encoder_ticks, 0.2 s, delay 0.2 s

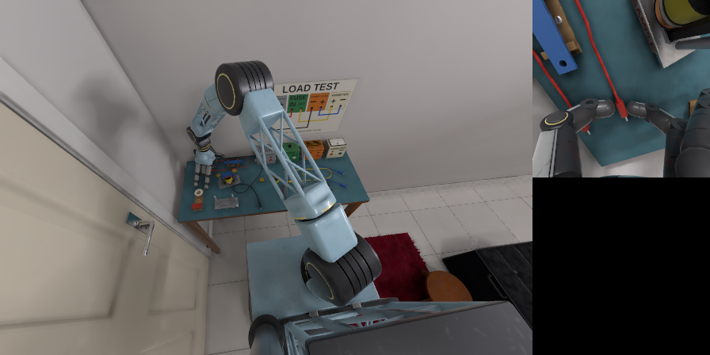R joints -23 56 14 86 -11 42 -118, 679 416 805, -8 4 -100, -92 38 9, 18, tips 0 -22 158, 30 124 157, 0 19 160, -30 122 159. Torso joints 523. Camera 12 196 1667, 55 -9 -83, -15 -99 0
1787,2689,2208,3026,1923,2523,702,18,0,-22,158,30,124,157,0,19,160,-30,122,159,523

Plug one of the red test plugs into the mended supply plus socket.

1787,2691,2208,3026,1923,2522,702,6,0,-18,158,30,124,157,0,11,160,-30,125,156,523
